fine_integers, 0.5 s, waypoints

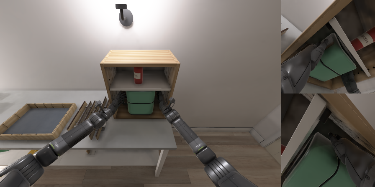R 659 -72 162, 50 86 -3, 86 -50 -7, 24, tips 54 105 74, 27 141 99, 6 146 109, -17 140 103, -40 124 84. L 589 83 174, 28 -96 -3, -96 -28 8, 18, tips 56 -104 75, 27 -135 105, 5 -139 115, -18 -143 100, -40 -123 85. Base. Head 0 38. Camera 81 1 642, 78 0 -62, 0 -100 0
65949,-7169,16234,-16257,-8577,-15202,2404,5355,10461,7449,2672,14122,9939,593,14609,10947,-1691,14030,10272,-4023,12420,8385,58867,8341,17389,14602,-10138,13427,1832,5579,-10371,7468,2702,-13529,10521,542,-13879,11498,-1795,-14279,9955,-3994,-12290,8518,0,0,0,3,6639

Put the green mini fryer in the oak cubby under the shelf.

54754,-7527,16798,-15835,-8962,-14834,2840,5573,10384,7404,2669,14382,9624,419,15234,10304,-1739,14444,9821,-4012,12231,8490,47628,8806,17854,14537,-10197,13363,2971,5582,-10410,7487,2657,-14357,9716,441,-15345,10201,-1795,-14479,9755,-4065,-12314,8448,7,-73,5,6,6630
